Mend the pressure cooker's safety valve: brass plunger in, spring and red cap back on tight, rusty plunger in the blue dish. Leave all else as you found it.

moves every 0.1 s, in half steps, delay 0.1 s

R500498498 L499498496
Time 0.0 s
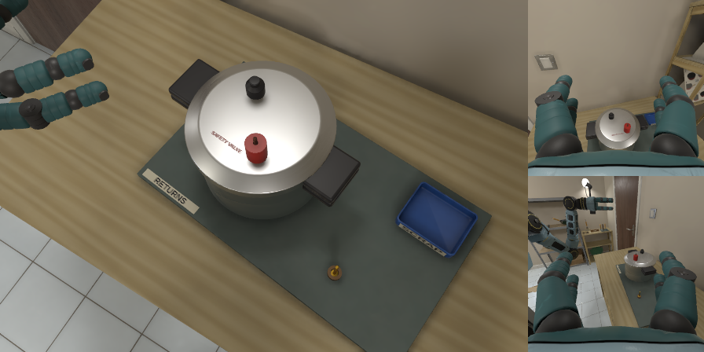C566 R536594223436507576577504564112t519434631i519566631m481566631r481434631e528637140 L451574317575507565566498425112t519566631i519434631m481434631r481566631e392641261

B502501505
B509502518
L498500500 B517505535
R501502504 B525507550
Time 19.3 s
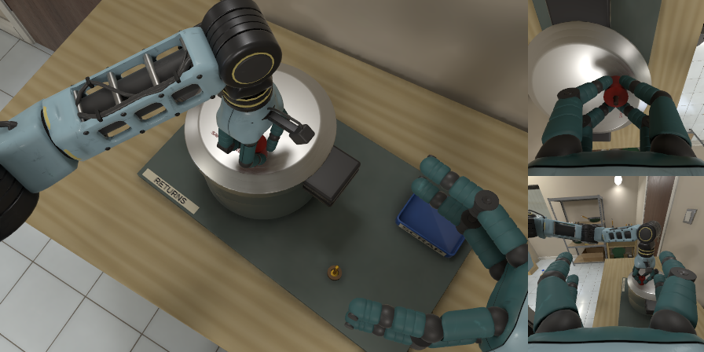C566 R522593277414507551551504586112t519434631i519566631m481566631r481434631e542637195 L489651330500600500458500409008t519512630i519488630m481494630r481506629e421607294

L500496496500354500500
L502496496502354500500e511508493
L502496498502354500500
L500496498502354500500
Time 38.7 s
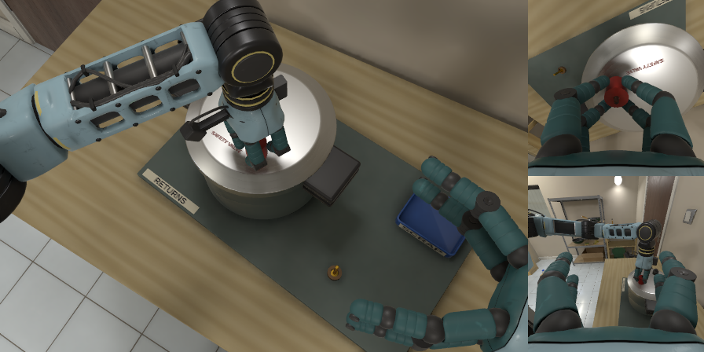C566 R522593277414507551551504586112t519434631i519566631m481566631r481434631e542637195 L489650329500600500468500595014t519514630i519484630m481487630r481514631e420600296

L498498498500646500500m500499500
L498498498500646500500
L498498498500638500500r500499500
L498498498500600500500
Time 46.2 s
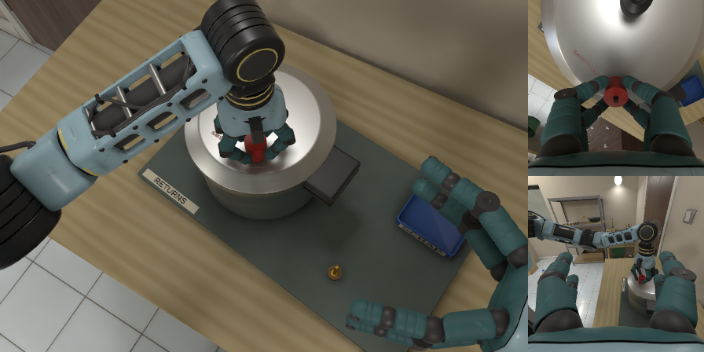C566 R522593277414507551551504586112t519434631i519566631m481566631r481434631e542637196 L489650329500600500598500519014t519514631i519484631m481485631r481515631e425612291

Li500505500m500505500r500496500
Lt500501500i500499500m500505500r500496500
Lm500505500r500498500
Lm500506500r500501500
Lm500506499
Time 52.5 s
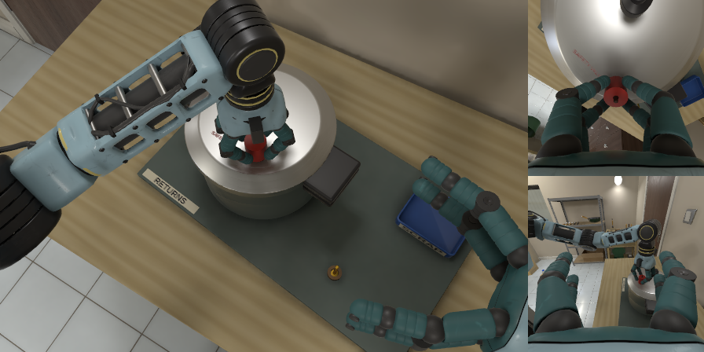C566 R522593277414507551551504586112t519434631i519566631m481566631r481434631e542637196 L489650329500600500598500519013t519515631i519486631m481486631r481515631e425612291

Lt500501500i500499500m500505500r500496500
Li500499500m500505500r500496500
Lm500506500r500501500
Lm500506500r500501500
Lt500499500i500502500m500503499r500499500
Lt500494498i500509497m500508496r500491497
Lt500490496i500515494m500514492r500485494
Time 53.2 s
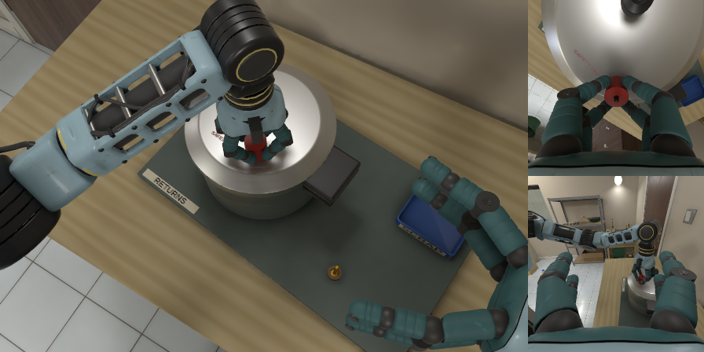C566 R522593277414507551551504586112t519434631i519566631m481566631r481434631e542637196 L489649329500600500598500519011t519514631i519487631m481491632r481512631e425612291

Lt500488495i500518491m500519490r500482491
Lt500494498i500511495m500512494r500489495
Lt500494498i500512495m500513494r500488495
Lt499493498i500513494m500515493r500486494
Lt499492497i500515493m500517492r500484493
Lt499494497i500513494m500514493r500487494
Lt499496498i500510496m500511495r500490496
Lt499494498i500512495m500513494r500488495
Lt500492497i500514493m500516492r500485493
Lt500493497i500513494m500514492r500487493
Lt500495498i500511495m500512494r500489495
Lt499500500i500504498m500503497r500497498
Lt499505501i500496500m500493500r500506500
Lt499507501i500493501m500490500r500509501
Lt499506501i500493501m500490501r500509501
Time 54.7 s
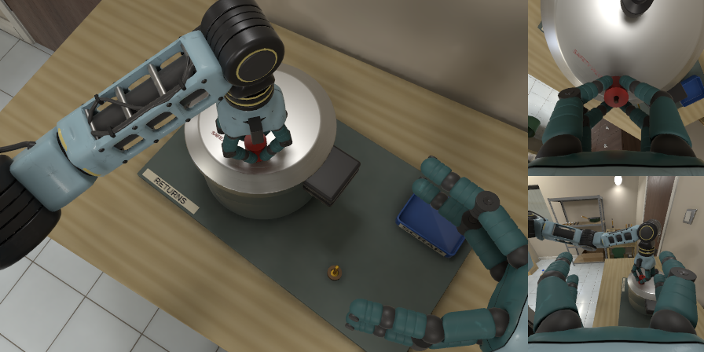C566 R522593277414507551551504586112t519434631i519566631m481566631r481434631e542637196 L489650329500600500598500519011t519514630i519487630m481489630r481512630e425612291

Lt500504501m500492501
Lt500501500i500498500m500497500r500502500
Lm500500499
Li500501500m500501500
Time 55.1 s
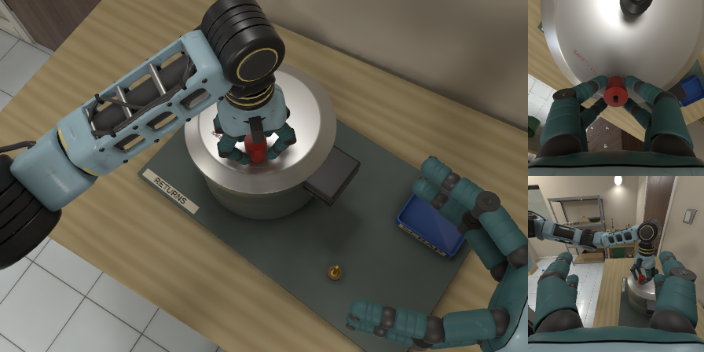C566 R522593277414507551551504586112t519434631i519566631m481566631r481434631e542637196 L489650329500600500598500519020t518518631i519482631m481482631r481518631e425612291

Lm500501500
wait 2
Lt500496500i500505500m500505500r500495500
hold
Lt500496500i500505500m500505500r500495500
Lt500495500i500505500m500505500r500495500
Lt500501500i500500499m500505500r500495500
Lm500505500r500495500
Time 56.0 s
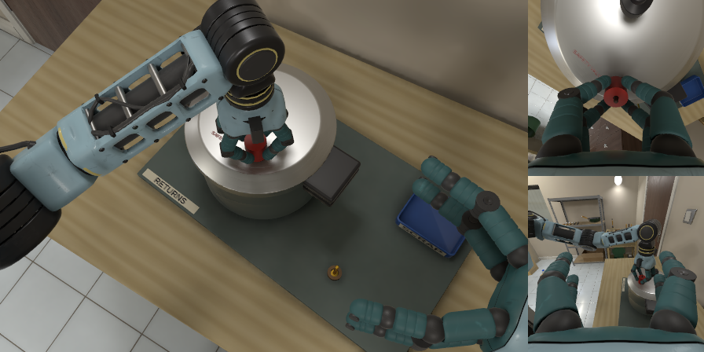C566 R522593277414507551551504586112t519434631i519566631m481566631r481434631e542637196 L489650329500600500598500519012t518514631i519486631m481488631r481512631e425612291

Li500499500m500506500r500501500
Lm500506500
Lm500505499r500498499
Lt500495498i500507497m500508496r500490496
Lt500490497i500514494m500514493r500484494
Lt500488495i500518492m500518490r500481491
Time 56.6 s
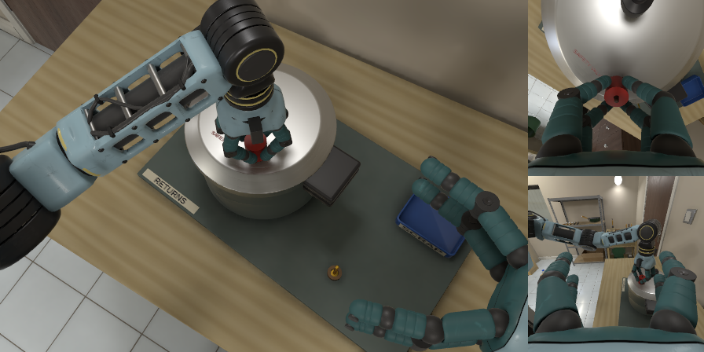C566 R522593277414507551551504586112t519434631i519566631m481566631r481434631e542637196 L489650329500600500598500519010t519514630i519488630m481492631r481509631e425612291

Lt500492497i500513494m500515492r500485493
Lt500494498i500511496m500512494r500488495
Lt500494498i500512495m500514493r500486494
Lt499495498i500511496m500512494r500488495
Li500510496m500511494r500489495
Li500511495m500512494r500488494
Li500510495m500511494
Lt500495498r500489495
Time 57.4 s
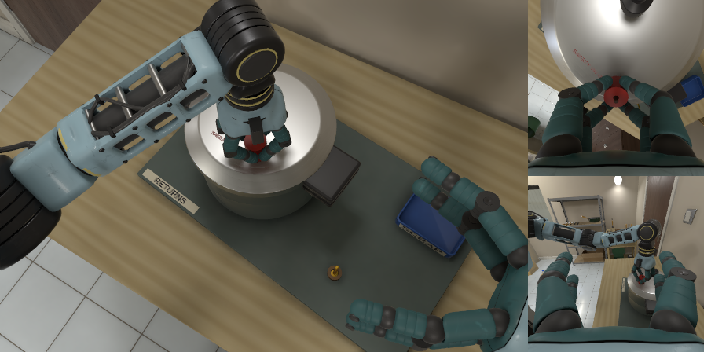C566 R522593277414507551551504586112t519434631i519566631m481566631r481434631e542637196 L489650329500600500598500519007t519512630i519488630m481492631r481508630e425612291

Li500510496
Lt500498499i500506498m500507497r500494497
Lt499503500i500499499m500497499r500503499
Lt499506501i500495500m500491500r500509500
Li500494501m500490501r500509501
Lt500505501i500495501m500491500r500509501
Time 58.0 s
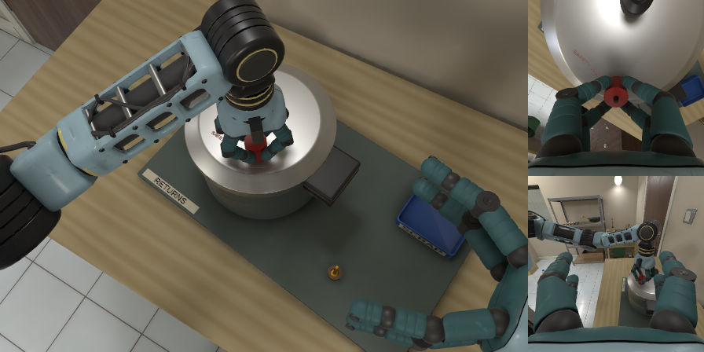C566 R522593277414507551551504586112t519434631i519566631m481566631r481434631e542637196 L489650330500600500598500519016t518517630i519484630m481485631r481515630e425612291

Lt500502501r500504501
Li500499500m500499500r500501500
Lt500499500
hold
Lt500494500i500504500m500504500r500495500
Lt500495500m500505500
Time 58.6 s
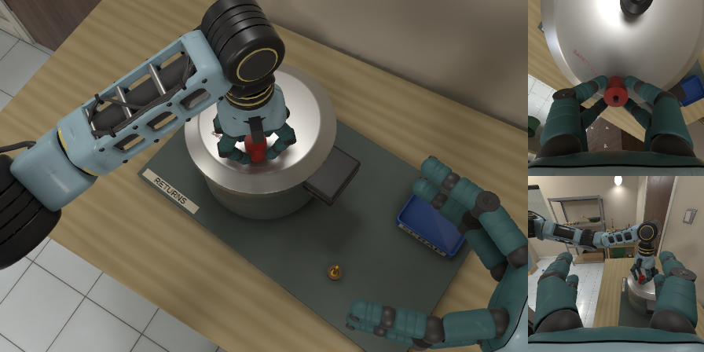C566 R522593277414507551551504586112t519434631i519566631m481566631r481434631e542637196 L489650329500600500598500519018t518517631i519482631m481482631r481518631e425612291

Lt500495500i500504500m500505500r500495500
Lt500499500i500504500m500505500r500495500
Li500505500m500505500r500495500
Lt500501500i500499500m500505500r500495500
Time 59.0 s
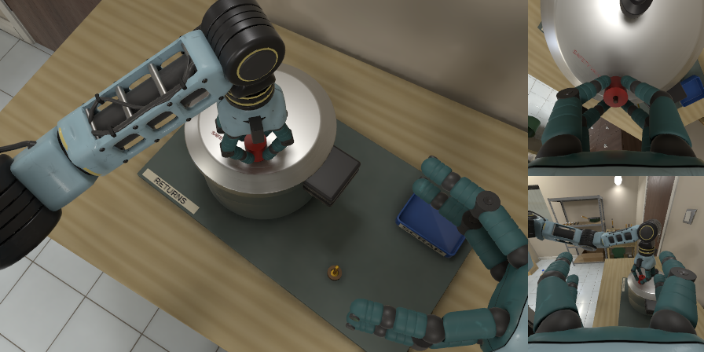C566 R522593277414507551551504586112t519434631i519566631m481566631r481434631e542637196 L489649329500600500598500519012t518515632i519486631m481488631r481511632e425612291

Li500499500m500505500r500499500
Lm500506500
Lm500506500
Lt500496499i500504499m500505498r500494498
Lt500491497i500511496m500511494r500487495
L498500500t500488494i500517492m500517490r500482491
Lt500488495i500517492m500518490r500482491
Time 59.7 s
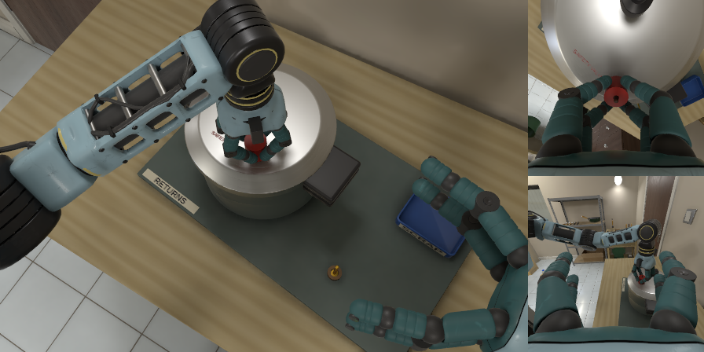C566 R522593277414507551551504586112t519434631i519566631m481566631r481434631e542637196 L489650329500600500598500519007t519512630i519488630m481492631r481509631e425612291

Lt500493497i500511495m500512494r500488494
Lt499493497i500512495m500513493r500487494
Lt499492497i500514494m500515492r500485493
Lt499491496i500516493m500517491r500484492
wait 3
Li500515493
Lt500495498i500510496m500510495r500490495
Lt500502500i500501499m500499499r500501499
Lt499507501i500494501m500491500r500509501
Lt499507501i500493501m500490500r500509501
Lt499506501i500494501m500490501r500509501
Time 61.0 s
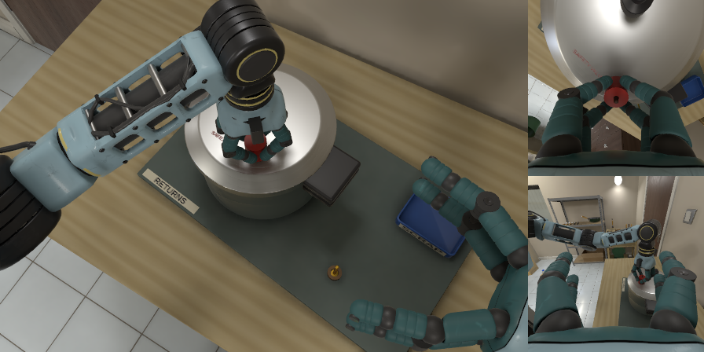C566 R522593277414507551551504586112t519434631i519566631m481566631r481434631e542637196 L489650330500600500598500519013t519515630i519486631m481488631r481513631e425612291

Lr500505500
Lt500501500i500499500m500498500r500501500
Lt500499500m500501500
hold
hold
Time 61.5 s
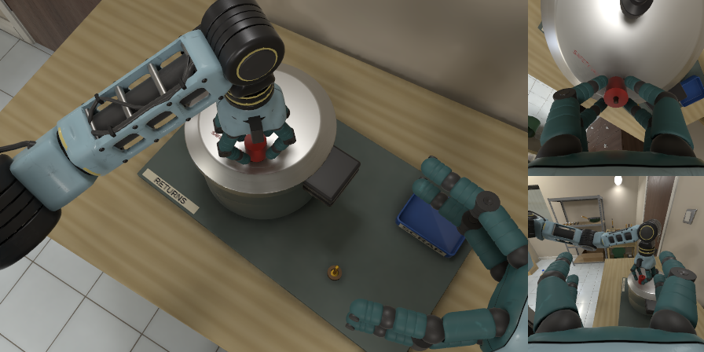C566 R522593277414507551551504586112t519434631i519566631m481566631r481434631e542637196 L489650330500600500598500519020t518518631i519482631m481482631r481518631e425612291

hold
Lt500495500i500505500m500505500r500495500
hold
Lt500495500i500505500m500505500r500495500
Lt500495500i500505500m500505500r500495500
Lt500495500i500505500m500505500r500495500
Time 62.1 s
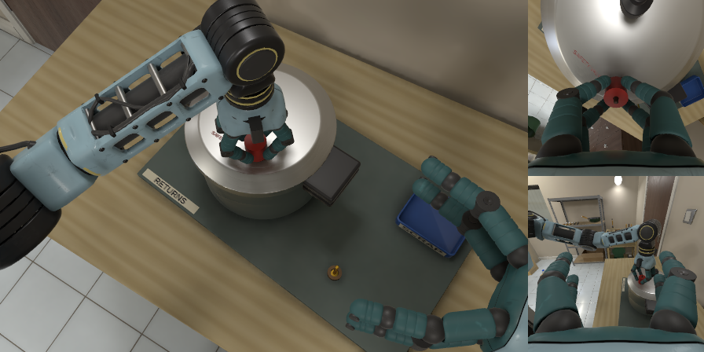C566 R522593277414507551551504586112t519434631i519566631m481566631r481434631e542637196 L489650330500600500598500519009t518512632i519487631m481487632r481513632e425612291

Lt500494500i500501500m500506500r500499500
Lt500494499i500499499m500507499
Lt500493499m500508499
Lt500495498i500506498m500506497r500494498
Lt500491496i500513496m500513494r500487495
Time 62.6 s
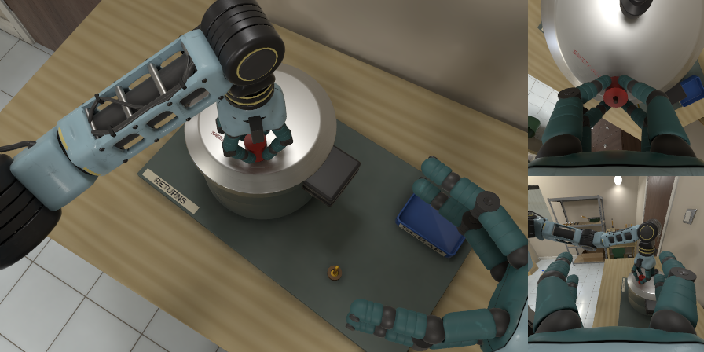C566 R522593277414507551551504586112t519434631i519566631m481566631r481434631e542637196 L489649330500600500598500519007t519510632i519486631m481489633r481513632e425612291

Lt499488493i500519492m500519490r500481491
Lt499487493i500519491m500520490r500481491
Lt499488494
Lt499492497i500512495m500513494r500488495
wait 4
Lt499496498i500508497m500508496r500492497
Lt499504499i500499499m500498498r500501498
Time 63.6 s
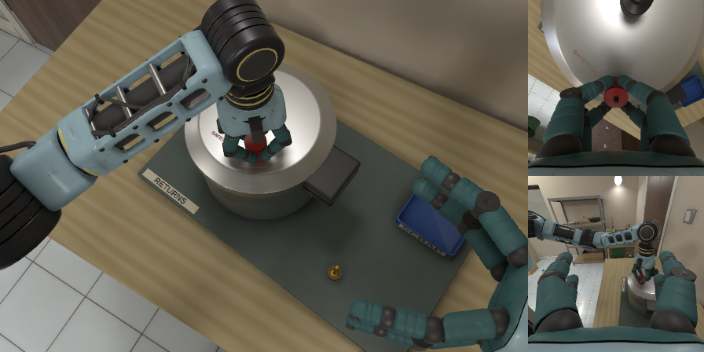C566 R522593277414507551551504586112t519434631i519566631m481566631r481434631e542637196 L489650330500600500598500519003t519508631i519489631m481491631r481510631e425612291

Lt499509500i500493501m500492500r500507500
Lt499509500i500493500m500492500r500508500
Lt499508501i500493501m500492501r500508501
Lt500503500i500496500m500495500r500504500
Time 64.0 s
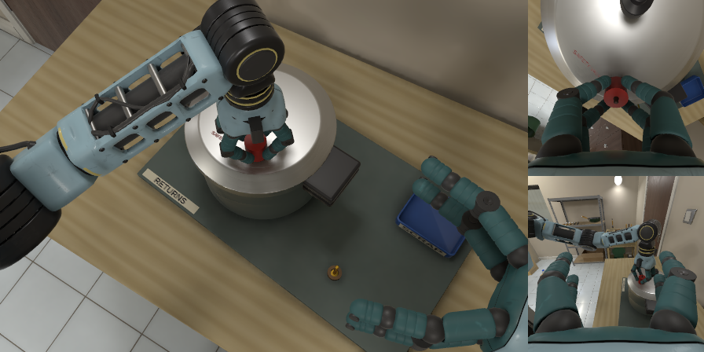C566 R522593277414507551551504586112t519434631i519566631m481566631r481434631e542637196 L489650330500600500598500519017t519517631i519484631m481484631r481516631e425612291

Li500499500m500499500r500501500
Lt500499500
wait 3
Lt500495500i500505500m500505500r500495500
hold
Lt500495500i500505500m500505500r500495500
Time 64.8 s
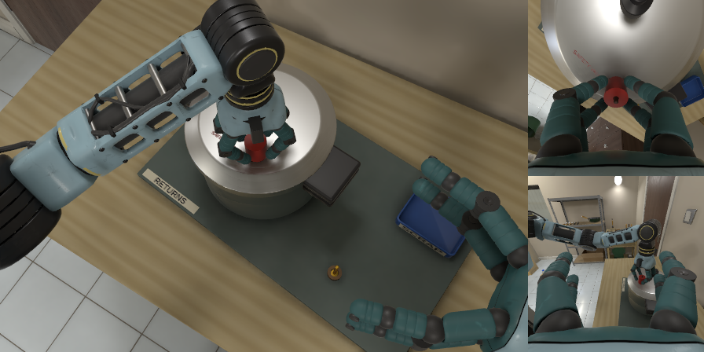C566 R522593277414507551551504586112t519434631i519566631m481566631r481434631e542637196 L489650330500600500598500519016t518516631i519484631m481484631r481516631e425612291

Lt500495500i500505500m500505500r500495500
Lt500500499i500505500m500503500r500495500
Lt500501500i500501500m500500499r500498500
Lt500494498i500506497m500507497r500494497
Lt500489496i500513494m500514494r500488494
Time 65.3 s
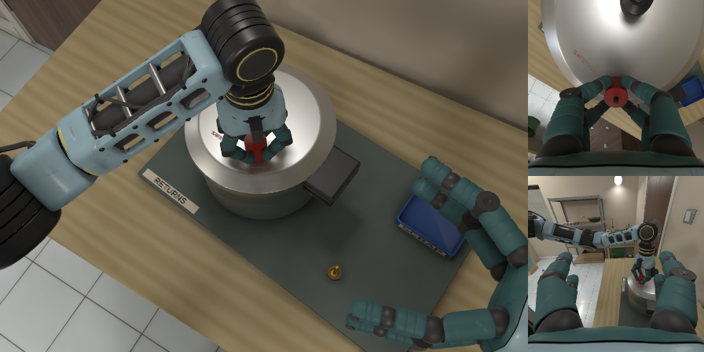C566 R522593277414507551551504586112t519434631i519566631m481566631r481434631e542637196 L489650330500600500598500519009t518513631i519488631m481487631r481512631e425612291

Lr500488494
Lr500489495
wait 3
Lt500494498
Lt500497499i500506497m500506497r500494497
Lt499504500i500499499m500498499r500501499
Lt499508501i500493501m500493501r500507501
Lt499508501i500493501m500493501r500507501
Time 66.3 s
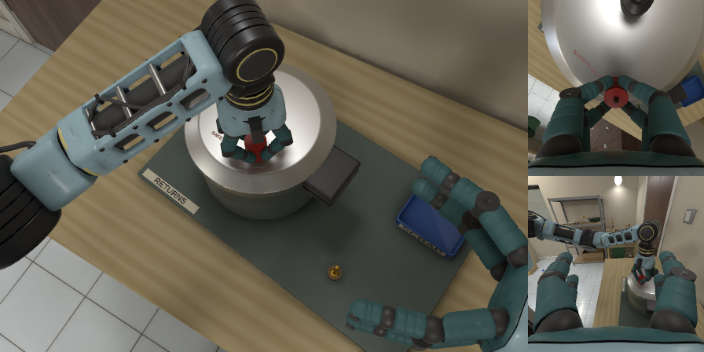C566 R522593277414507551551504586112t519434631i519566631m481566631r481434631e542637196 L489650330500600500598500519007t519512630i519488630m481488630r481512630e425612291

Lt500507501i500493501m500493501r500507501
Lt500503500i500496500r500503500
Lt501500500i500499500m500499500
Lt500499500
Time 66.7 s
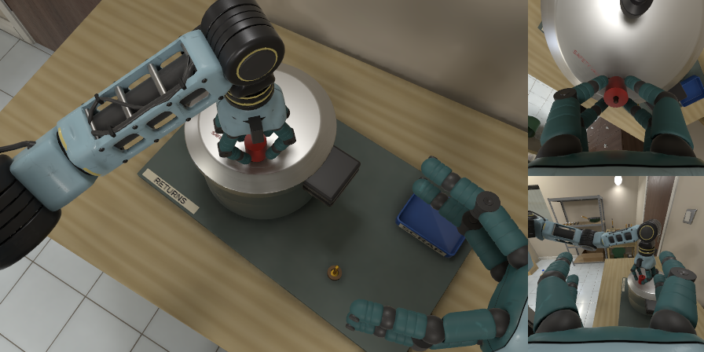C566 R522593277414507551551504586112t519434631i519566631m481566631r481434631e542637196 L489650330500600500598500519021t519518631i519482631m481481631r481518631e425612291

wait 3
Lt500495500i500505500m500505500r500496500
hold
Lt500495500i500505500m500505500r500496500
Lt500495500i500505500m500505500r500496500
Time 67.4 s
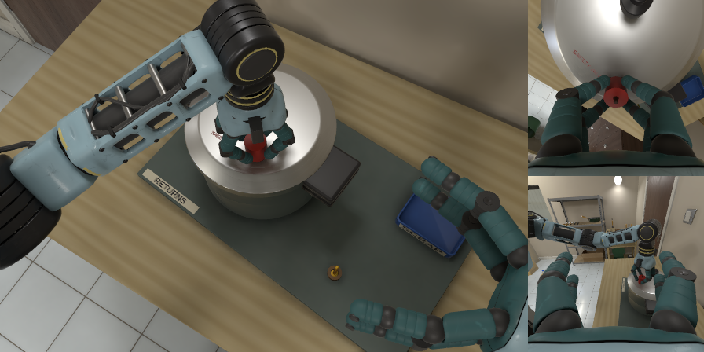C566 R522593277414507551551504586112t519434631i519566631m481566631r481434631e542637196 L489650330500600500598500519010t519513631i519487631m481486631r481514631e425612291

Lt500500499i500505500m500505500r500496500
Lt500501500i500501500m500506500r500496501
Lm500506499r500501500
Lm500507499
Lt500499500i500503499m500504499r500497499
Lt500494498i500510497m500510496r500489497
Lt500490496i500516493m500516492r500483493
Lt500488495i500518491m500519490r500481491
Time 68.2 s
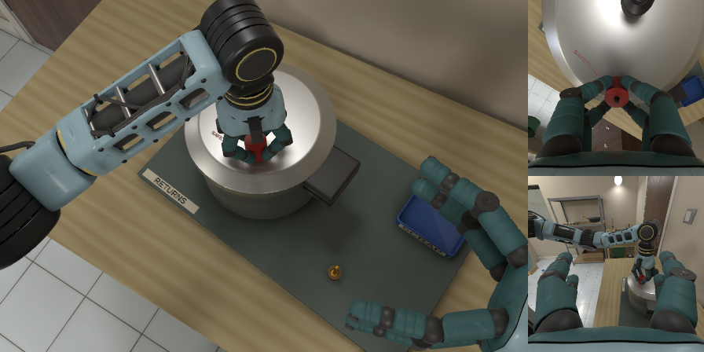C566 R522593277414507551551504586112t519434631i519566631m481566631r481434631e542637196 L489650330500600500598500519007t519512631i519490631m481490632r481511631e425612291

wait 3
Lt499492496i500516492
Lt499496498i500510495m500511494r500489495
Lt499503500i500500499m500499498r500499499
Lt499508501i500492500m500491500r500507500
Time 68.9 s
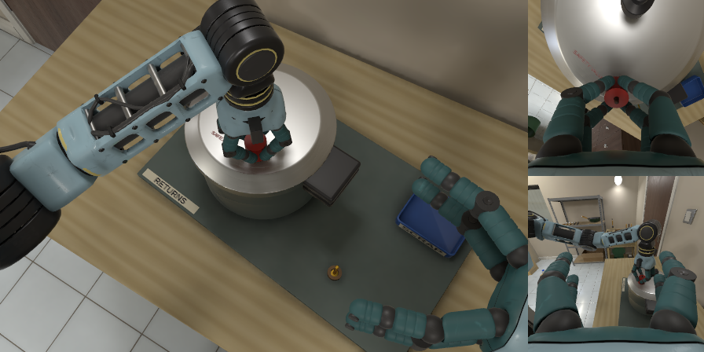C566 R522593277414507551551504586112t519434631i519566631m481566631r481434631e542637196 L489650330500600500598500519005t519511630i519490630m481491631r481511631e425612291

Lt499508501i500492500m500491500r500508500
Lt500507502i500492501m500491501r500508501
Lt500503501r500504501
Lt501500500i500499500m500499500r500501500
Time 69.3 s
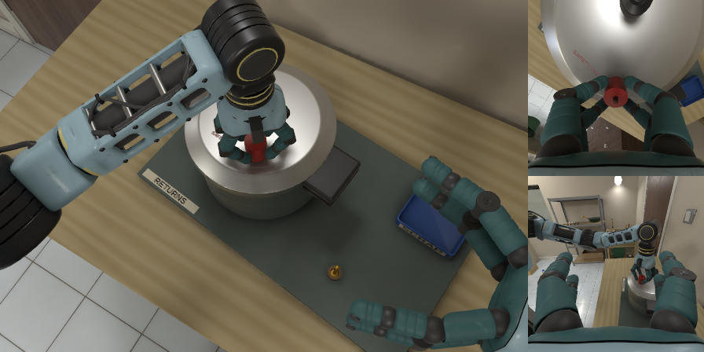C566 R522593277414507551551504586112t519434631i519566631m481566631r481434631e542637196 L489650330500600500598500519022t519519632i519481631m481481631r481519631e425612291

Lt500499500
Li500501500
Lt500495500i500505500m500505500r500495500
Lt500494500r500496500
Lt500494499i500505500m500505500r500496500
Lt500494500i500505500m500505500r500496500
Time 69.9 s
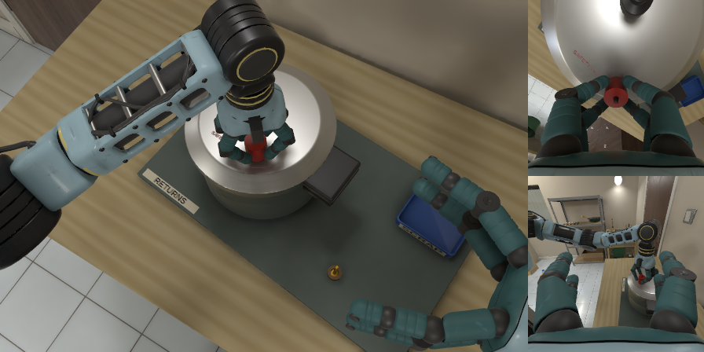C566 R522593277414507551551504586112t519434631i519566631m481566631r481434631e542637196 L489650330500600500598500519012t519514631i519485631m481485631r481515631e425612291

Lt500494500i500505500m500505500r500496500
Li500501500m500505500r500495500
Lt500493499i500499500m500506500r500501500
Lm500507499
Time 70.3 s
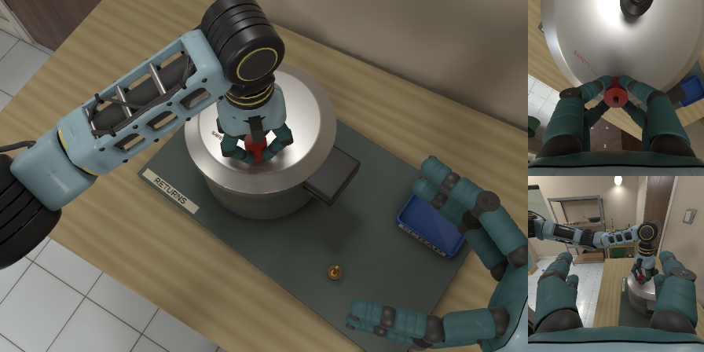C566 R522593277414507551551504586112t519434631i519566631m481566631r481434631e542637196 L489650330500600500598500519007t519510632i519487632m481487632r481512631e425612291

Lm500508499
Lt499495498i500506498m500507497r500494498
Lt499491496i500513495m500513494r500487496
Lt499487493i500519492m500519490r500481492
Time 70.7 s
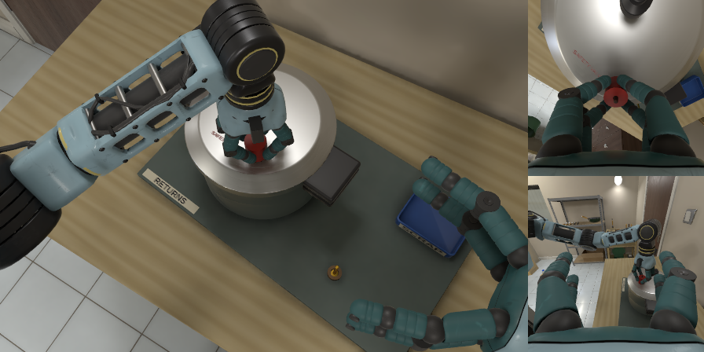C566 R522593277414507551551504586112t519434631i519566631m481566631r481434631e542637196 L489649330500600500598500519005t519508632i519488631m481490632r481512631e425612291

Lt499486493i500518492m500519490r500482492
Lt499491496i500512495m500514494r500489495
Lm500513494r500489495
hold
Lt499491496
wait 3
L496498498
hold
hold
L496500498
hold
Lt499496498i500507497m500508496r500493497
Lt499504499i500499499m500499498r500501499
Lt499510499i500493500m500492499r500507500
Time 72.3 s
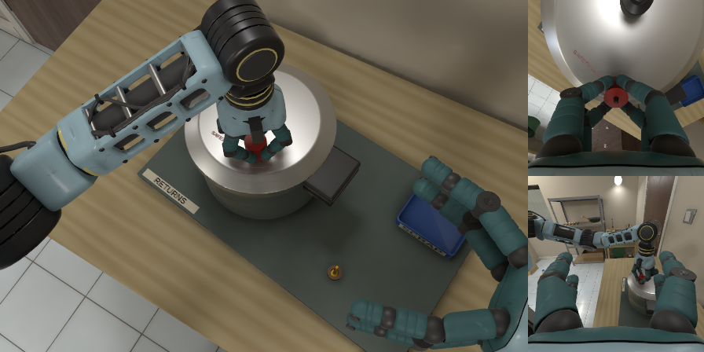C566 R522593277414507551551504586112t519434631i519566631m481566631r481434631e542637195 L489650330500600500598500519002t520508631i519489631m481491631r481511631e425612291

Lt499510500i500493501m500491500r500507501
Lt499509501i500493501m500491501r500507501
Li500497500m500495500
Lt500501500i500499500m500499500r500501500
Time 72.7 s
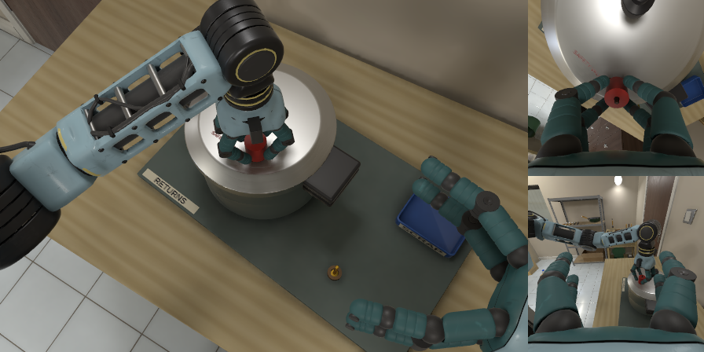C566 R522593277414507551551504586112t519434631i519566631m481566631r481434631e542637196 L489650330500600500598500519020t519519631i519482631m481482631r481518631e425612291

Lt500499500m500501500
hold
Lt500499500
hold
Lt500494500i500505500m500505500r500495500
hold
Lt500494500i500505500m500505500r500495500
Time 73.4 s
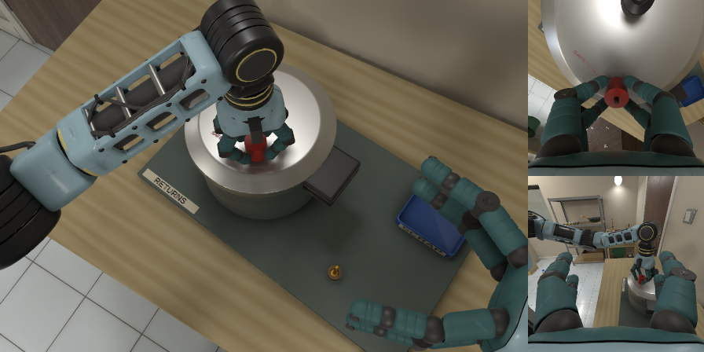C566 R522593277414507551551504586112t519434631i519566631m481566631r481434631e542637196 L489650330500600500598500519013t519515631i519485631m481485631r481515631e425612291

Lt500499500i500505500m500505500r500495500
Li500505500m500505500r500495500
Lt500498500i500501500m500501500r500499500
Lt500493498i500507497m500507497r500493497
Lt500489495i500513493m500513493r500486493
Lt500487494i500518491m500517491r500482491
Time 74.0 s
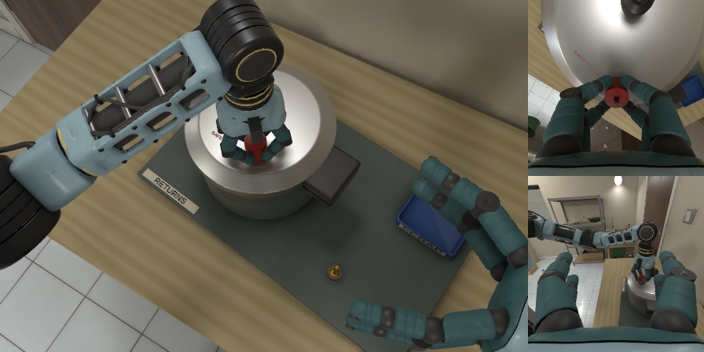C566 R522593277414507551551504586112t519434631i519566631m481566631r481434631e542637196 L489650330500600500598500519006t519511631i519489631m481489631r481512631e425612291

Li500516492
Lm500515493
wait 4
L498494498
hold
hold
hold
Lt499492496m500514493
Lt499496498i500509496m500509496r500490496
Lt499504500i500499499m500499499r500500499
Lt499509501i500493501m500492501r500507501
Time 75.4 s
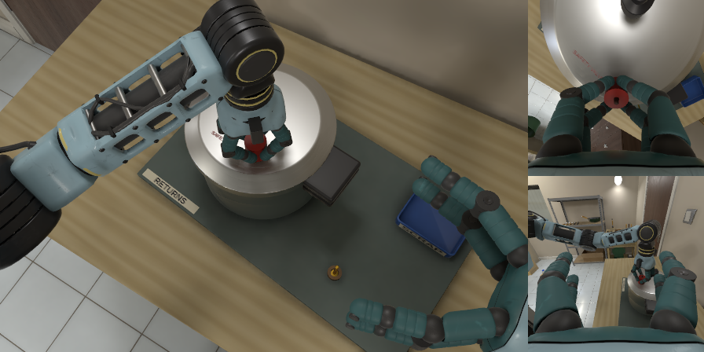C566 R522593277414507551551504586112t519434631i519566631m481566631r481434631e542637196 L489650330500600500598500519003t520509630i519490630m481491630r481511630e425612291

Lt499509501i500492501m500491501r500507501
Lt499508501i500492501m500492501r500507500
Lt500503501i500496501r500504500
Li500499500m500499500r500501500
